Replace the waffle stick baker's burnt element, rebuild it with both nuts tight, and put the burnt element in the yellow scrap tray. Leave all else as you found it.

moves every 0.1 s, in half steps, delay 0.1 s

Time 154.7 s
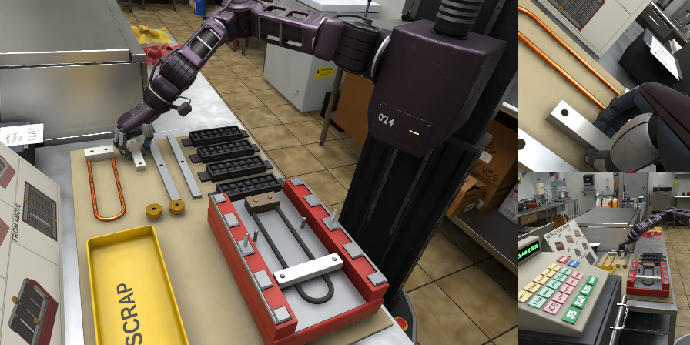C537 R444616415497600496410496457019t512524604i520556606m505556606r492535548l481534544e495554486

Rt500491500i500505500m500505500r500499505l501498503
Rt500492500l501499504
Rt500494500
R503488499r500500502l500500503
R503466497500498500500r500500502
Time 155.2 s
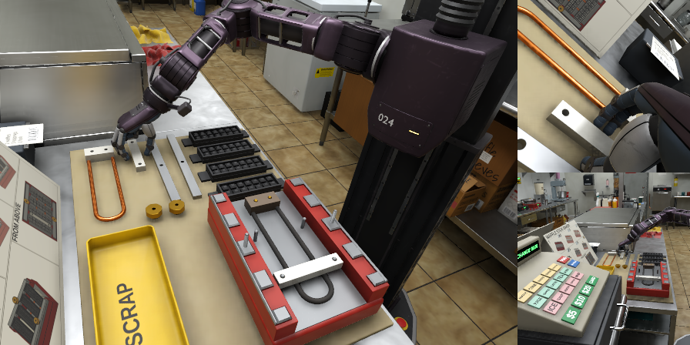C537 R444616415497600496410496457033t513516604i520561606m505562605r492533553l482533548e496554486

R517448485500492500500t500500501
R539440466500480500500t500503501l500500501
R560444444500470500500t500504500r500500501
R573452432502462501500e492480482
R581462424502458501500e487476473
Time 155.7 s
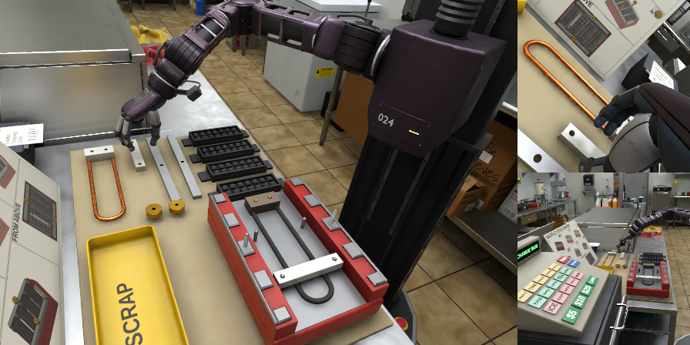C537 R451605409498600496415496447033t513516605i520561606m505562605r492533555l482533550e496553486

R583470423500458500500
R583476423500458500500
R587478420500456500500
R584482421500458500500
R584482421500458500500e481470437
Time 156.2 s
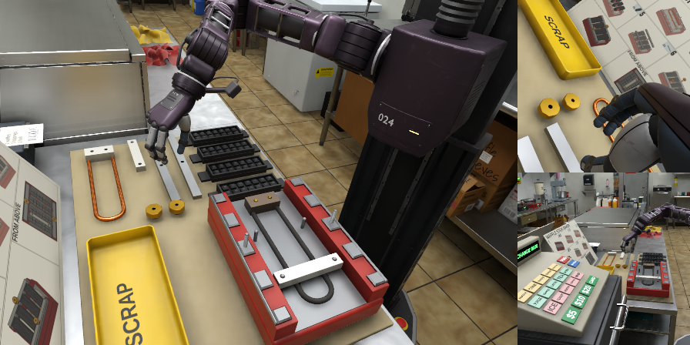C537 R473597388498600496444496417031t513518604i520561606m505562605r492533555l482533550e490546474

R586484422500456500500
R586486422500456500500
R587488420500456500500
R587490420500456500500
R587492420500456500500
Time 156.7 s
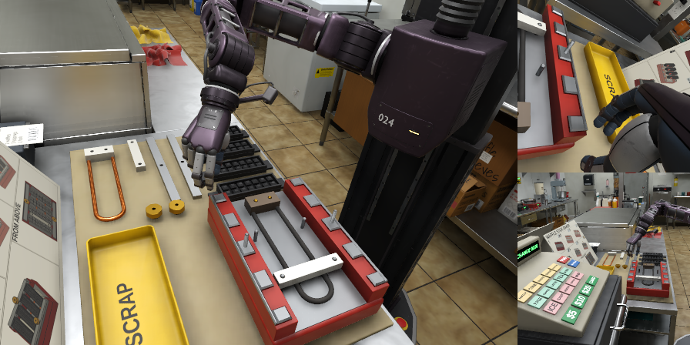C537 R492593370499600496474496403031t513518604i520561606m505562605r492533555l482533550e487541459

R586494422500456500500e500482410
R589496421500456500500e506482408
R589498421498456499500e511490404
R587502420498458499500e516502403
R586506422498458499500e521510401
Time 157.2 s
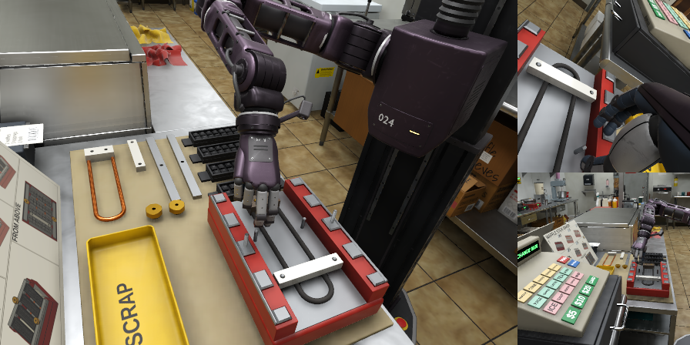C537 R516592347501600497517497401031t513518604i520561606m505562605r492533555l482533550e488537430

R575514433500462500500e523516412
R559520448500470500500
R536520469497482501500
R518510488
hold
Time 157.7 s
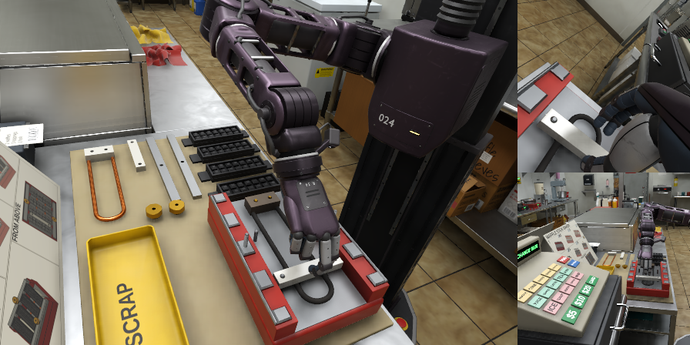C537 R529596334501600497541497409031t513518604i520561606m505562605r492533555l482533550e492540416

R502500501500500500500
R502500501
hold
hold
hold
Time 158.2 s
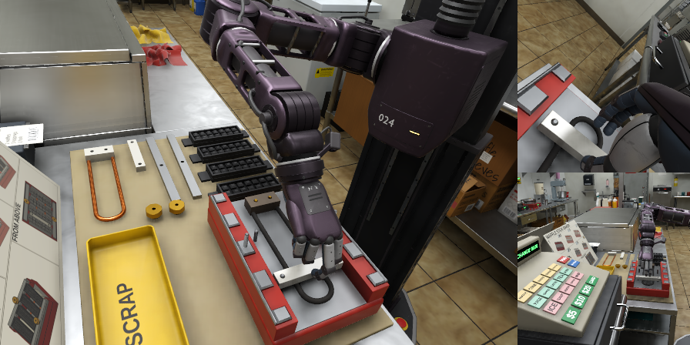C537 R530596334501600496541496409031t513518604i520561606m505562605r492533555l482533550e492541415

R502498501
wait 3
R504514501
R504528500
R504532500
R504526500
R504516501
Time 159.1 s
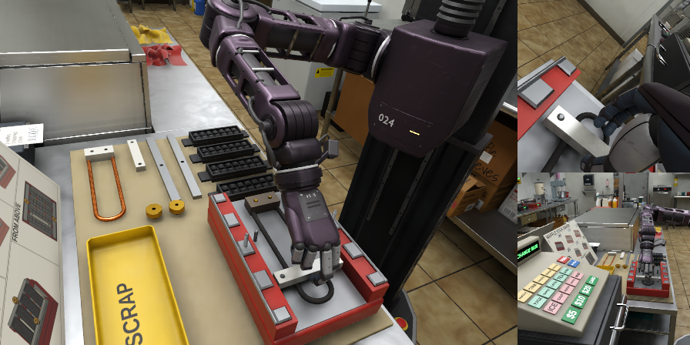C537 R530601334501600496541496409031t513518604i520561606m505562605r492533555l482533550e492544415

hold
hold
Rt500504500i500494500m500495500
hold
Rt500504500i500493500m500495500
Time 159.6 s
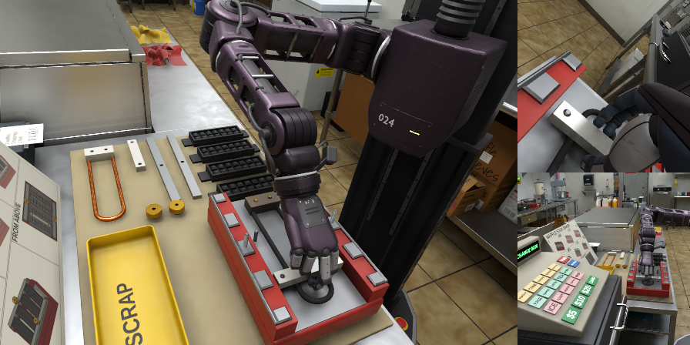C537 R530603334501600496541496409025t513520604i520557606m505558605r492533555l482533550e492544414

Rt500504500i500493500m500495500
Rt499504500i500493500m500495500
Rt499504500i499498499m500495500
Rt500499500i499499499
Rt501506498i499493498m500497498
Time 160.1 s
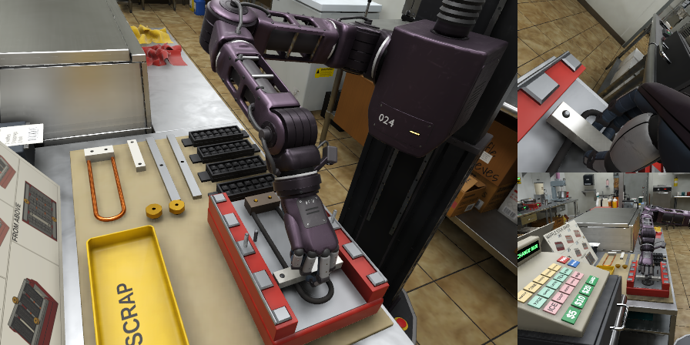C537 R530603334501600496541496409018t513523605i520553606m505553606r492533555l482533550e492544414

Rt501513496i499489497m500494497r500500498l500500498
Rt502518494i498487496m500492496l501500498
R502498501r500500497
R502492501l501500498
R502486501r500500498
R502474501r500500498l500500498
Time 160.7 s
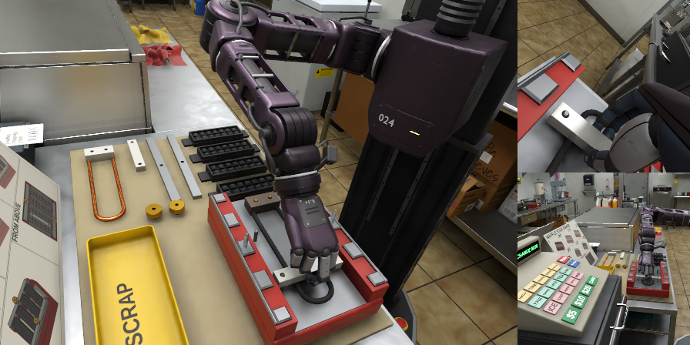C537 R530602334501600496541496409015t513525604i520552606m505552605r492533552l483533547e492544415

R502470501
R502476501r500500498l500500498
hold
Rt501517495r499500498l500500498
hold
